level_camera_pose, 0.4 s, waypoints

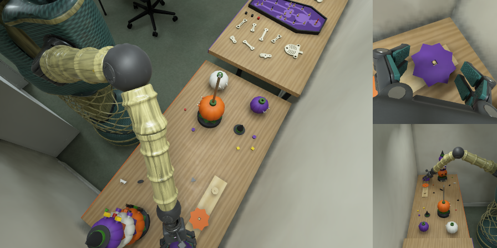R -34 883 -178, 14 74 -65, -98 0 -21, 101. Base. Camera 947, -1 92 38, 100 1 0
R492721205514574435402500479101 B500500500

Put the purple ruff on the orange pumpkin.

R491724205
